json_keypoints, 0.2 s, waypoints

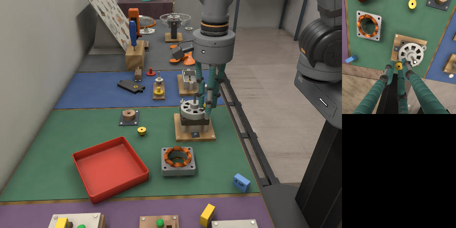R 444 52 103, 0 0 -100, 82 -58 0, 24. Base. Camera 569 663 489, -3 -83 -56, -100 4 -1
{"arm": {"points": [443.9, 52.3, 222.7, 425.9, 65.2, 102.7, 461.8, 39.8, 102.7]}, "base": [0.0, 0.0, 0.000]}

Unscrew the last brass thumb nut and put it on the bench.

{"arm": {"points": [443.0, 52.2, 223.1, 425.6, 47.2, 103.0, 462.1, 57.8, 103.3]}, "base": [0.0, -0.7, 0.000]}
